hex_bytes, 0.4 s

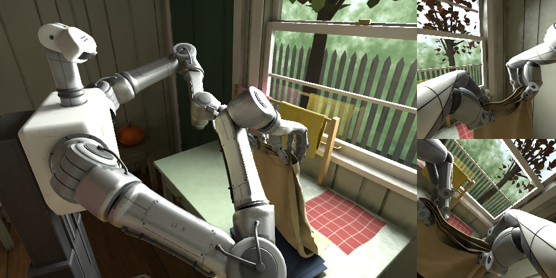R 229 389 616, 26 96 -6, 85 -20 49, 1, tips 16 32 134, 24 48 134, 6 50 135, -11 52 131. L 164 391 712, 45 73 -52, -89 38 -25, 1, tips 16 -37 135, 26 -54 136, 7 -55 137, -11 -51 132. Base. Camera 1598, -1 46 89, 100 2 0

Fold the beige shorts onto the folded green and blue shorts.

81265B8BF88D82B7F5FFF8008008008008008008008008008008008008139B28877777FC7ADFFF800800800800800800800800800800800800800800800
